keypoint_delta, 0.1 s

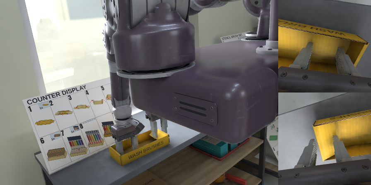R 38 460 907, 0 100 0, -84 0 -54, 40. L -98 488 820, 0 100 0, -83 0 -56, 56. Base. Camera 502, -3 29 96, 99 11 0

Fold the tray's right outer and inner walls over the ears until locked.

R502511502493500495508500505 L500504499500500500500501500 B500500500
